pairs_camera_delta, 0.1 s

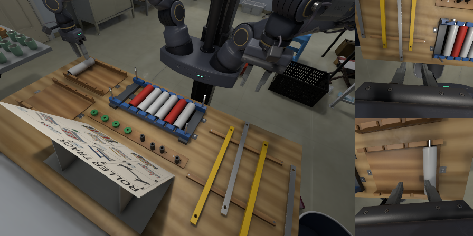R -471 -311 812, 7 68 73, -88 -31 37, 50. L 229 -105 507, -7 63 78, -87 -41 25, 36. Camera 1372, 7 -63 -77

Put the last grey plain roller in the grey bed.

R: position x=-31 y=-6 z=+24 rotation rx=+3.6 ry=-5.2 rz=+4.5 | L: position x=+0 y=+0 z=+0
